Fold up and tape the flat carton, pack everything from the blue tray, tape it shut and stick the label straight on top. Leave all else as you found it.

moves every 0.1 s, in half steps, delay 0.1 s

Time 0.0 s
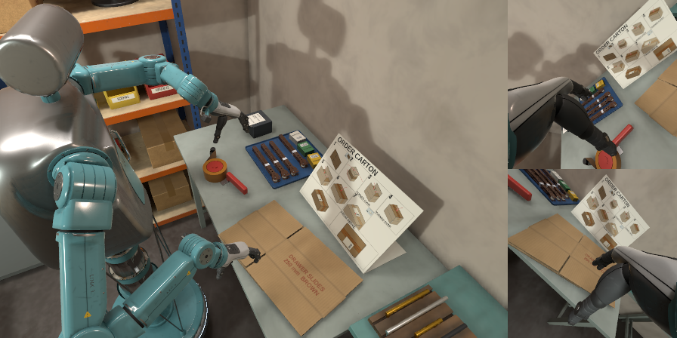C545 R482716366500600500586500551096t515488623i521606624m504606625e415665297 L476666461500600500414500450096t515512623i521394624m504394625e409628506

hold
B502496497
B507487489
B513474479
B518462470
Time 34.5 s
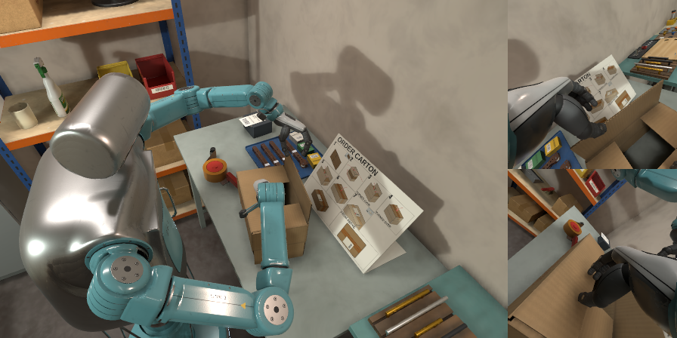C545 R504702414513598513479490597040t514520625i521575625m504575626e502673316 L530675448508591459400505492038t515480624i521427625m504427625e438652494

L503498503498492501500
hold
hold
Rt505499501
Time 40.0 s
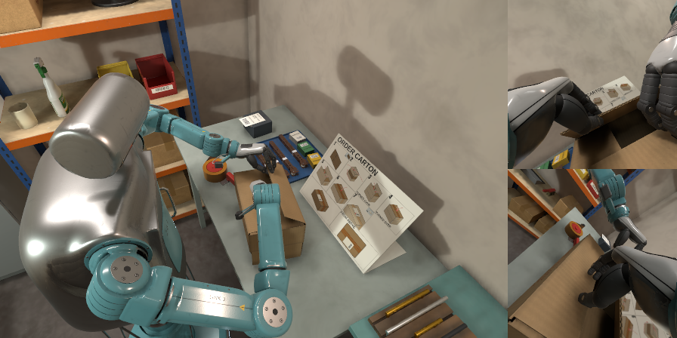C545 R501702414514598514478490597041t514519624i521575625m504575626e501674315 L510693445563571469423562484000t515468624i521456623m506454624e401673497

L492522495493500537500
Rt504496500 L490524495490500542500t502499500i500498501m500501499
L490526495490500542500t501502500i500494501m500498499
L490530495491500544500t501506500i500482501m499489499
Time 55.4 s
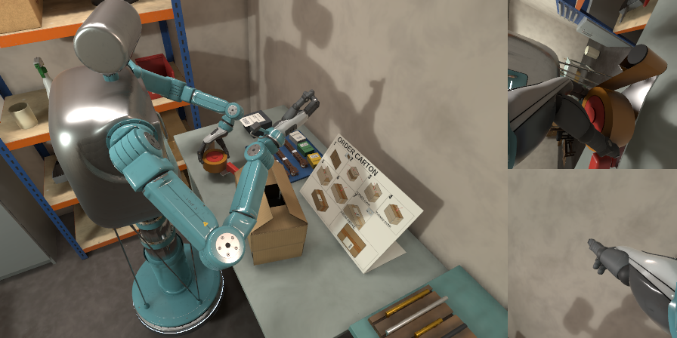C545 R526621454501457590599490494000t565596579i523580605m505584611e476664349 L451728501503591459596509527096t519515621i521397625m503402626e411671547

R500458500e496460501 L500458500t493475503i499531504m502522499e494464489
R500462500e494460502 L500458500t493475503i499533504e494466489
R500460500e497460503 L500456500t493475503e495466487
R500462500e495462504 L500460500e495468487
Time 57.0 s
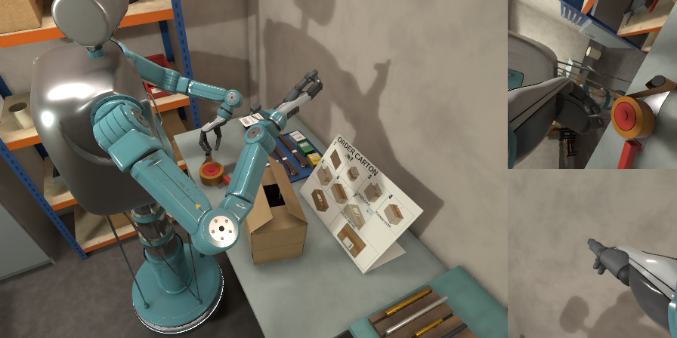C545 R526608454501457590599490494000t565596579i523580605m505584611e474649350 L451714501503591459596509527013t515469625i521446625m504434625e408658541

hold
Lt500495500m500505500
Lt500495500m500505500
Lt500505500i500487501m500499500
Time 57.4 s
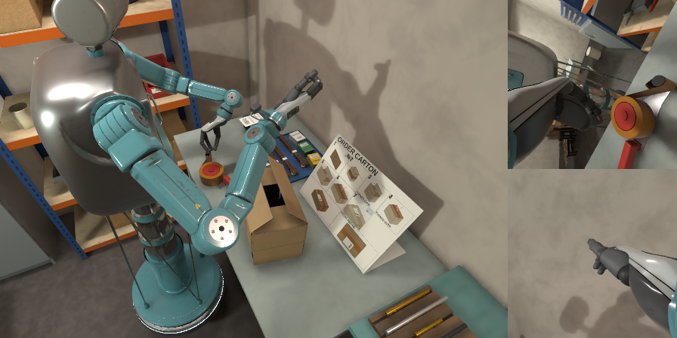C545 R526608454501457590599490494000t565596579i523580605m505584611e474649350 L451714501503591459596509527003t515463625i521449625m504440625e408658541

Lt500512500i500485500m500492500
Lt500517500i500480500m500486500
Lt500519499i500481499m500483500
Lt500519500i500481500m500482500
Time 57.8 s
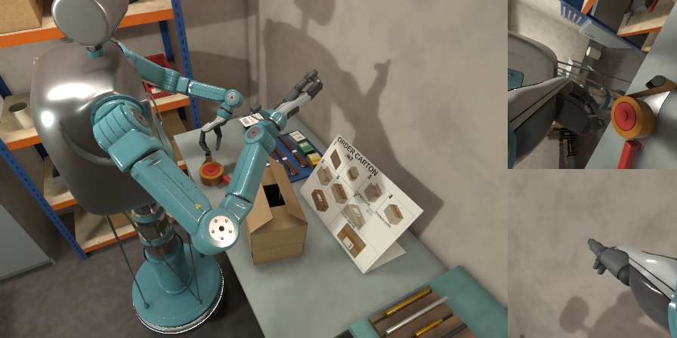C545 R526608454501457590599490494000t565596579i523580605m505584611e474649350 L451714501503591459596509527029t515475625i521431626m504430625e408658541

Lt500519500i500482500m500482500
Lt500518500i500482500m500483500
Lt500518500i500483500m500483500
Lt500517498i500486499m500483500
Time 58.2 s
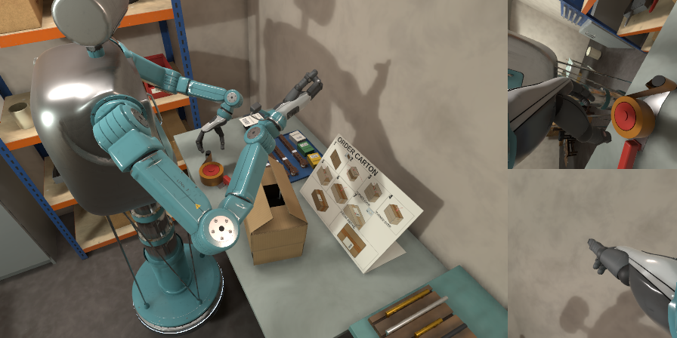C545 R526608454501457590599490494000t565596579i523580605m505584611e474649350 L451714501503591459596509527075t515498625i521407626m504408626e408658541

Lt500517495i500484495m500482497
Lt500517492i500483491m500483492
Lt502518490i500482489m500484490
Lt499514492i500487491m500487491
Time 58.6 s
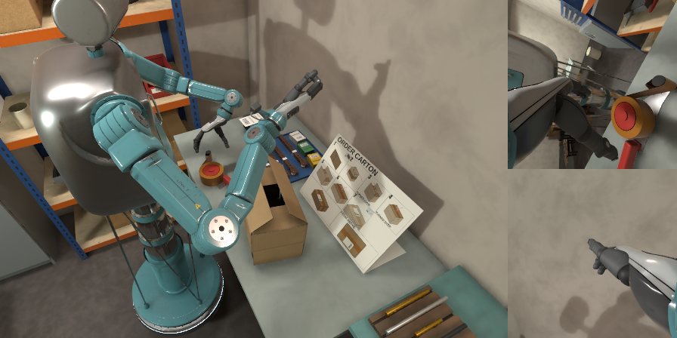C545 R526608454501457590599490494000t565596579i523580605m505584611e474649350 L451714501503591459596509527096t515520619i521387620m504386621e408658541

Lt499508495
Lt499503497
Li500499499
L496512495
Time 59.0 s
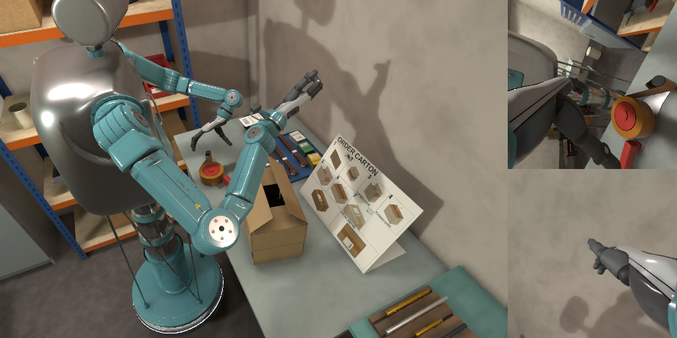C545 R526608454501457590599490494000t565596579i523580605m505584611e474649350 L451714501503591459596509527096t515531612i521377613m504375614e408658541

L491536486500498500500e499502498
L486558480500496500500e499508492
L485564478500496500500e496516484
L486564480500496500500e496520478
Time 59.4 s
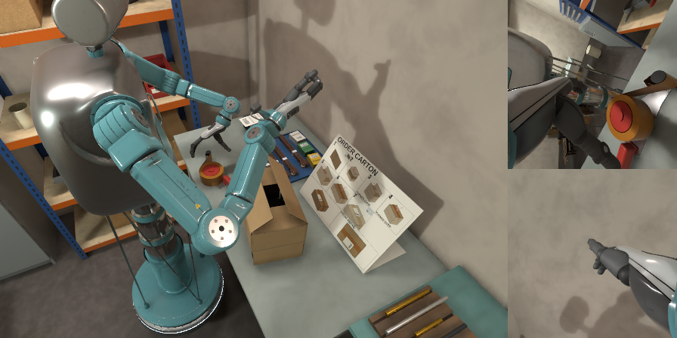C545 R526608454501457590599490494000t565596579i523580605m505584611e474649350 L449723498504591459595509529096t515531612i521377612m504375614e408659540

L491560486
L495556493
L499554496
L499554498
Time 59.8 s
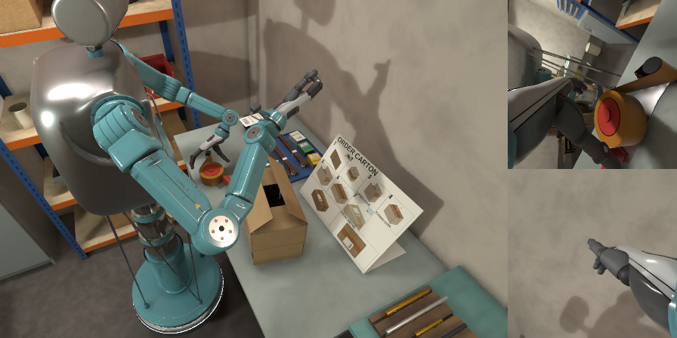C545 R526608454501457590599490494000t565596579i523580605m505584611e474649350 L447735495504591459595509530096t515531612i521377612m504375614e409663535

L500552500
L500542500
L500522500
hold
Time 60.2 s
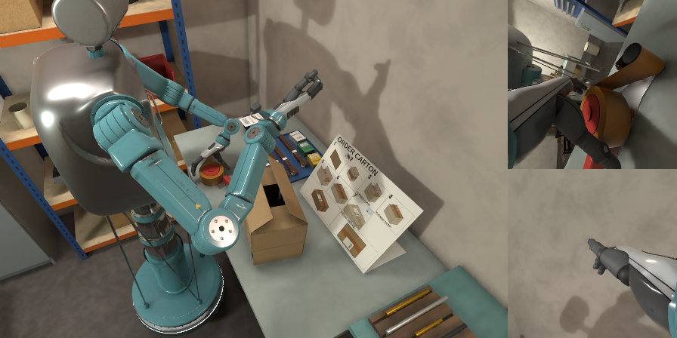C545 R526608454502457590599490494000t565596579i523580605m505584611e474649350 L447745495504591459595509530096t515531612i521377612m504375614e412665528

hold
Lt500495503i500504504m500506504
hold
Li500505504m500506504
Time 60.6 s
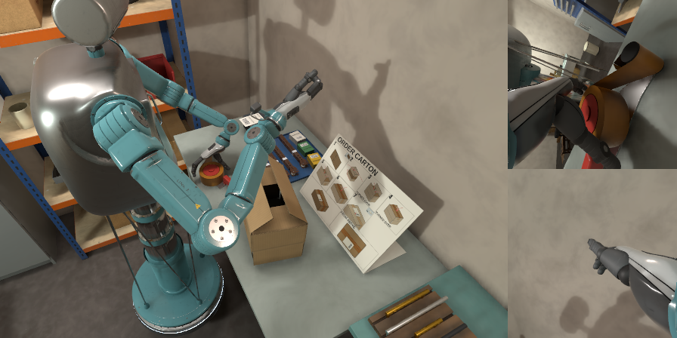C545 R526608454501457590599490494000t565596579i523580605m505584611e474649350 L447745495505591459595509530096t515529613i521378614m504378616e412665528

Lt500501500i500507505m500505504
Lt500504498i500507505m500505504
Li500508504m500505503
Li500509505m500506503
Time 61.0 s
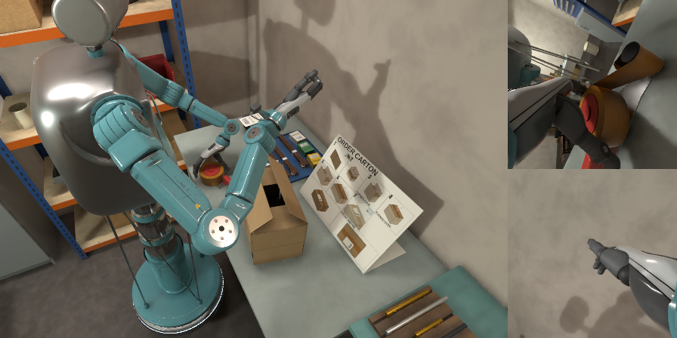C545 R526608454501457590599490494000t565596579i523580605m505584611e474649350 L447745495505591459595509530096t515529613i521386620m504385621e412665528

Li500505502m500506503
Li500501501m500505503
Lm500505503
Lm500505502
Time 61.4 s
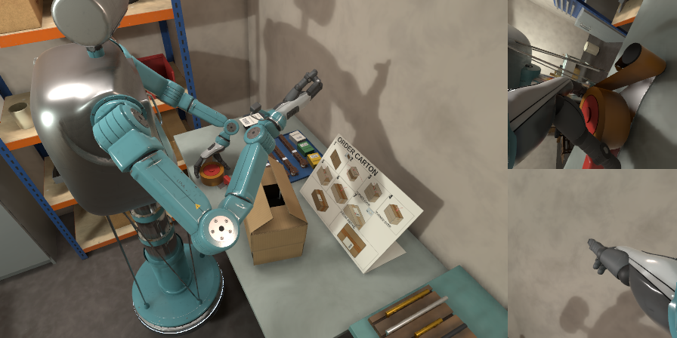C545 R526608454501457590599490494000t565596579i523580605m505584611e474649350 L447745495504591459595509530096t515531612i521389622m504392624e412665528

Li500502500m500505500
Lm500505500
Lm500505500
Lt500495503i500506503m500502501
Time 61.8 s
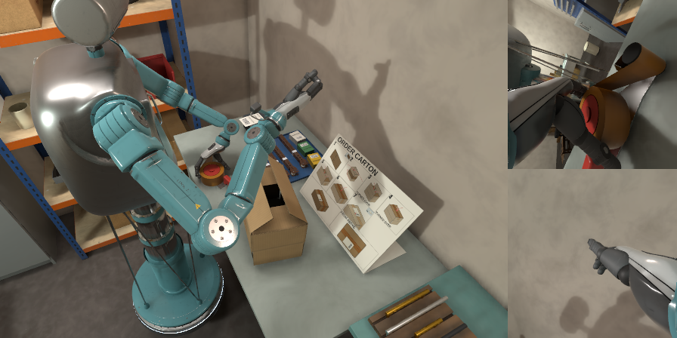C545 R526608454501457590599490494000t565596579i523580605m505584611e474649350 L447745495505591459595509530096t515531612i521390622m504397625e412665528

Lt501483508i500516505m500507501
Lt501470512i499526506m500512501
Lt502468510i499528505m500514500
Lt502470508i499529504m500519498
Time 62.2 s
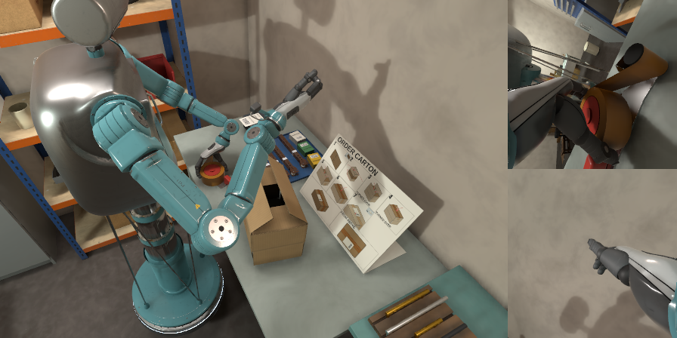C545 R526608454501457590599490494000t565596579i523580605m505584611e474649350 L447745495505591459595509530096t514520618i521397624m504401626e412665528

Lt503467506i499531504m500520498
Li499532504m500521498
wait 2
L498500501
L496492501t502472504
